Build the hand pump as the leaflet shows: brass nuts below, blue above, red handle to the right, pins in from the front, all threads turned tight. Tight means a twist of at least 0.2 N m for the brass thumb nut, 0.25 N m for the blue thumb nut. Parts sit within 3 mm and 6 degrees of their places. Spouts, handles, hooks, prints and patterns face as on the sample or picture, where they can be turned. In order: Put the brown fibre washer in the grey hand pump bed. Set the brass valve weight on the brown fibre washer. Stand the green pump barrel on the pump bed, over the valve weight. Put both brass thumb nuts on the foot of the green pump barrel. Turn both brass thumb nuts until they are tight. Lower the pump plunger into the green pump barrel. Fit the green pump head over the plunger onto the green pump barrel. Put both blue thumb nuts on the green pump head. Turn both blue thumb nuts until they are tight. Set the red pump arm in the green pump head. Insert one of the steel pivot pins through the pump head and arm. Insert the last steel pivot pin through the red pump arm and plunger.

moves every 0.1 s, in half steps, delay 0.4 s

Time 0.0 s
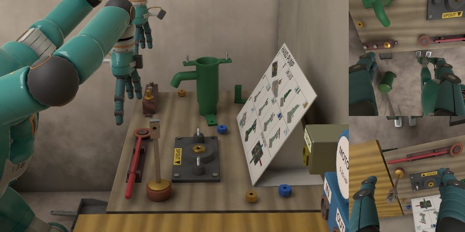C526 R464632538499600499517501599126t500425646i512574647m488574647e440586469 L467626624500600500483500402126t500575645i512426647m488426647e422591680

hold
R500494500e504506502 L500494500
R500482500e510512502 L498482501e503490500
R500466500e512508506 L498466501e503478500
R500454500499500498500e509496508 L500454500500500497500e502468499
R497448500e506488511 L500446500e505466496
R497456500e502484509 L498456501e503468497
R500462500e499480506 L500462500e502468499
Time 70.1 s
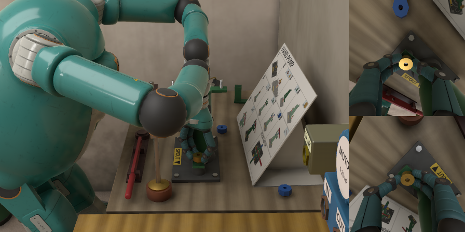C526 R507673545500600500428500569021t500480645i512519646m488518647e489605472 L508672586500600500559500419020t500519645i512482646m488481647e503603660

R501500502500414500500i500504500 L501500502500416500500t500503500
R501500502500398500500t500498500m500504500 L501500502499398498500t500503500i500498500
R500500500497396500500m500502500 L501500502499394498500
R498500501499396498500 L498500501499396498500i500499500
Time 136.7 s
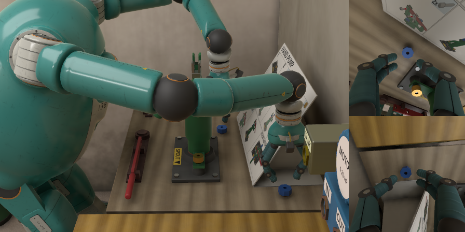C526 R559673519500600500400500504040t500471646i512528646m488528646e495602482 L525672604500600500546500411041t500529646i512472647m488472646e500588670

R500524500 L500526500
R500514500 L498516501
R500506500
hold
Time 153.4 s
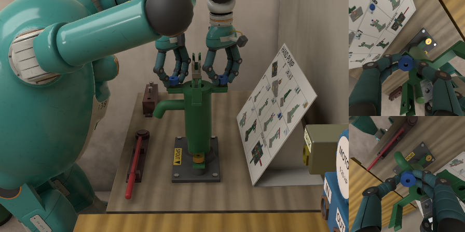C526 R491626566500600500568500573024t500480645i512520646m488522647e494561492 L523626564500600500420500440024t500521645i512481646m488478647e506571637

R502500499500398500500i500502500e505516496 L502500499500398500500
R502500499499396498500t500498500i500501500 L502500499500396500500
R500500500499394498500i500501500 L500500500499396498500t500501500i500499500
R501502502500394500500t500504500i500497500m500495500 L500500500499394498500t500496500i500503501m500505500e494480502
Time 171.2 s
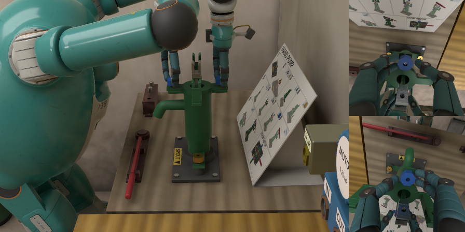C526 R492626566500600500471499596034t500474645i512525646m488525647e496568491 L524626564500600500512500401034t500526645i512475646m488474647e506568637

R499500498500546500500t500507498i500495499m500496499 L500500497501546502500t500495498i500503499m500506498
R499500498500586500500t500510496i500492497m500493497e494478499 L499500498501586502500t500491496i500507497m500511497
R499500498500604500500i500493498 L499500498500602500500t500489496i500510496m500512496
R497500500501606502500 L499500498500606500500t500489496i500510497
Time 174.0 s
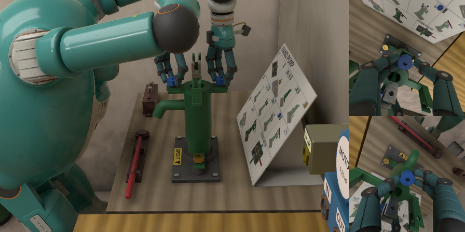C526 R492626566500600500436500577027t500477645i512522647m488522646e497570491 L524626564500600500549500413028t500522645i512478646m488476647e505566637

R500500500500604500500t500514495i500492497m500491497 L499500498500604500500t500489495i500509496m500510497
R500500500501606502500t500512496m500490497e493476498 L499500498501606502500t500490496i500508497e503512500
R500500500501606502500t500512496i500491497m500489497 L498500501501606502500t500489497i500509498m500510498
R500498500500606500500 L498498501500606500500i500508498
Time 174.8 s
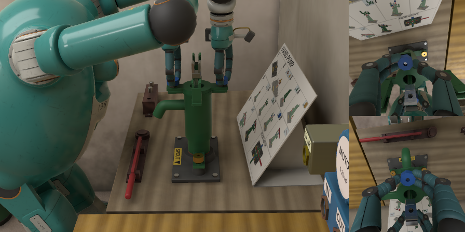C526 R491626566500600500519500598023t500479645i512519646m488521646e495565491 L523626563500600500464500407023t500519645i512480646m488478646e506569637

hold
hold
R502500499500498500500t500509497i500494498m500492497 L503500500500498500500t500491497i500505499m500506498
R502500499500496500500t500503499i500498499m500497499 L503500500500494500500t500497499i500502499m500502499
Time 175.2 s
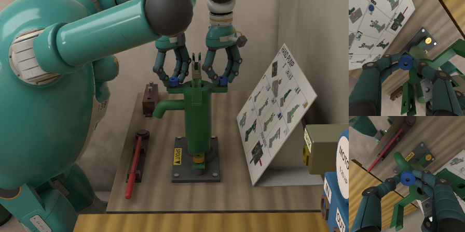C526 R491626566500600500569500572023t500479645i512519646m488521647e494561491 L523626564500600500419500441023t500520645i512481646m488478647e507572637

R502498499500494500500t500499500i500501500m500501500 L503500500500492500500t500501500i500499500m500499500
R502498499500484500500t500498500i500502500m500502500 L503500500500484500500t500502500i500498500m500498500
R502500499500450500500t500497500i500503500m500503500 L503500500500450500500t500503500i500496500m500497500e497488500
R502500499499414498500t500497500i500503500m500504500 L502500499500414500500t500503500i500495500m500496500
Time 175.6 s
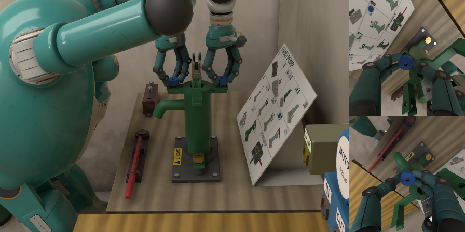C526 R491626566500600500569500572023t500479645i512519646m488521647e494561492 L523626564500600500419500441024t500520645i512481646m488478647e507572637

R502500499499398498500t500497500m500503500 L502500499499398498500t500503500i500497500m500498500
R500502500500396500500t500499500 L500502500499396498500t500503500
R500500500500396500500i500501500 L500500500500396500500i500499500
R501500502499394498500t500504500i500496500m500495500e506516501 L502500499500394500500t500495500i500503501m500505500e496484495
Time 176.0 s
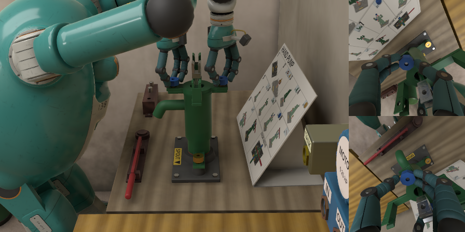C526 R491626566500600500547500588029t500476645i512522646m488523647e494562491 L524625564500600500438500421030t500523645i512478646m488476647e507571637

R501500502499394498500 L502500499500394500500t500495500i500504501
R500500500499404498500t500504500i500495500m500495500 L501498502500404500500t500495500m500506500
R500500500500444500500t500504500i500495500m500495500 L500500500500444500500t500499500i500501500m500502500
R500500500500492500500t500502499i500499499m500498499 L499500498500492500500t500497499i500502499m500504499
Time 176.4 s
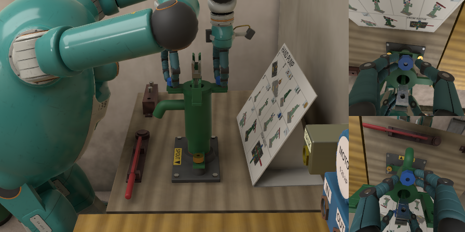C526 R492626566500600500471500596033t500474645i512524646m488526647e496568491 L524626564500600500513500401034t500526645i512476646m488474647e506568637

R500500500500546500500t500507498i500496498m500495498 L497500497500546500500t500492497i500506498m500508497
R499500498500586500500t500512496i500492497m500491497e494480499 L497500497500586500500t500488495i500509496m500511496
R499500498501604502500t500513496m500490497 L497500497500604500500t500489496i500509497
R499500498501606502500i500491498m500490497 L496498498500608500500t500490497
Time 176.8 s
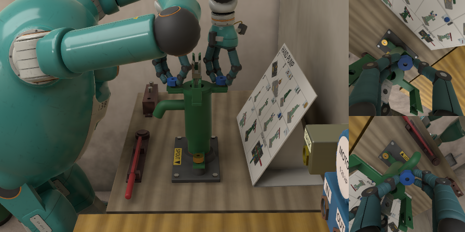C526 R492626566500600500426500567026t500478646i512520647m488521647e497571491 L524626564500600500562500422027t500521645i512479647m488476647e505566637

R499500498501606502500m500490497e493478501 L497498500501606502500t500492498i500507498m500508498
R498498501501606502500i500490497m500489497 L498498501501606502500e501506502
R498498501500606500500 L498498501500608500500t500490497i500508498m500509498
R498500501500600500500 L500500503500600500500t500488495i500510497
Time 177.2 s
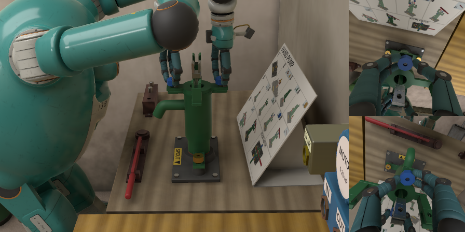C526 R492626566500600500479500598023t500480645i512520646m488521646e496568491 L524626564500600500504500400024t500520645i512480646m488478646e506568637

R500500500500564500500 L501500502500564500500t500487495
R500500500501524502500 Li500511497
Lm500506498
hold
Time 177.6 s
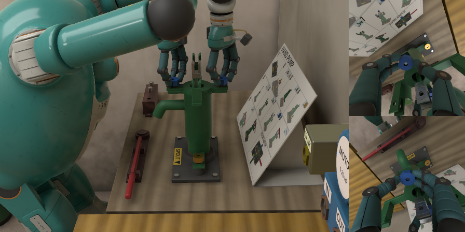C526 R491626566500600500555500584023t500480645i512519646m488521647e495563491 L523626564500600500432500427024t500520645i512479646m488480646e506570637

hold
hold
hold
hold
hold
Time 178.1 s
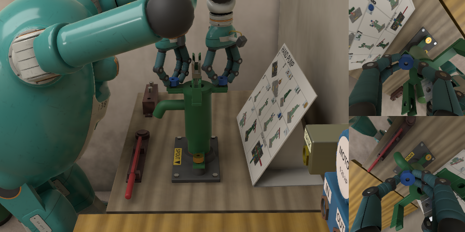C526 R491626566500600500569500573023t500480645i512519646m488521647e494562491 L523626564500600500420500440023t500520645i512480646m488481646e507572637

R502500499500502500500t500506498i500496499m500495499 Lt500493498i500505499m500503499
R502500499500498500500t500499500i500499500m500499500 L503498497500500500500t500501500i500501500m500501500
R502500499500496500500t500498500i500502500m500501500 L503498497500496500500t500502500i500499500m500498500
R502502499500494500500t500497500i500503500m500503500 L503500497499492498500t500503500i500497500m500497500
R502502499500492500500t500497500i500504500m500504500 L503500497499490498500t500503500i500496500m500495500
R502500499500484500500t500495500i500507500m500505500e499496498 L503500497500482500500t500505500i500495500m500493500
R502500499499454498500i500508500 L503500497500452500500m500492500
R502500499499422498500i500506500 L502500499500422500500m500495500
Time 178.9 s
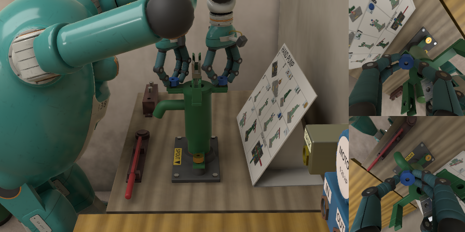C526 R491626566500600500567500574025t500478645i512519646m488522647e494562491 L523626564499600500421500439026t500522645i512479647m488481647e507571637

R500500500500408500500i500502500 L502498499499408498500m500498500e496484501
R500500500500408500500 L503500500499406498500m500501500
R500500500499406498500 L501500502500406500500m500501500
R503500500499412498500t500504500i500496500m500495499e505516503 L501502502500412500500t500496500i500505500m500504500
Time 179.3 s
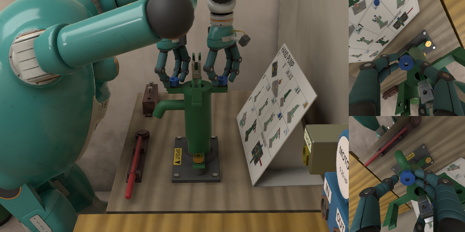C526 R492626566500600500552500586035t500473645i512525646m488526647e495563491 L523626564500600500434500425036t500527645i512474647m488474647e507571637

R503500500500442500500i500490500 L502498499500442500500t500495500m500510500
R501500502500474500500t500505500i500490500m500495500 L502498499500474500500i500506500m500505500
R501502502500494500500t500504500i500496500m500496500 L501502502500494500500t500495500i500506500m500501500
R500500500500502500500t500504500i500501500m500496500 L500502500500502500500t500495500i500505500
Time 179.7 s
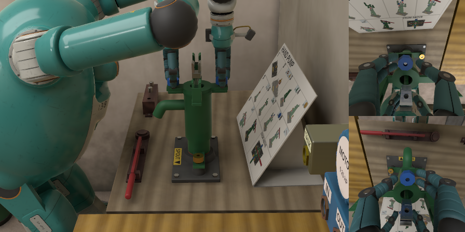C526 R492626566500600500484500599038t500472645i512528646m488527647e496568491 L524626564500600500498500400038t500528645i512473647m488473647e506568637

R502500499500506500500t500499500i500501500m500495500 L502500499500506500500t500499500i500501499m500502499
R502500499500506500500t500506498i500493498m500496499 L502500499500506500500t500489496i500509497m500511497
R500500500500504500500t500518493i500483495m500487495 L500500500500504500500t500479490i500519492m500521493
R500500500500506500500t500524490i500480493m500483493 L500500500500506500500t500476488i500522491m500522492
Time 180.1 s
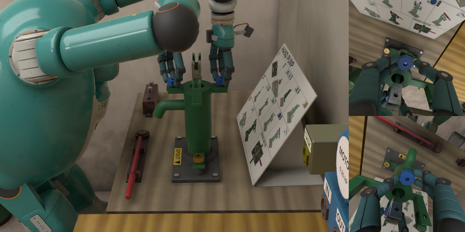C526 R492626566500600500458500591028t500476645i512520647m488522646e497569491 L524626564500600500525500403028t500523645i512479647m488477647e506567637

R502500499500518500500t500522491 L500500497500520500500t500476488m500522492
R502500499500532500500t500522491m500483494 L499500498500532500500t500475488
R502500499500536500500t500522490i500481493m500482493 L499498498500536500500
R502500499500538500500t500524489i500480492m500480492e496486501 L500500500500538500500i500521492
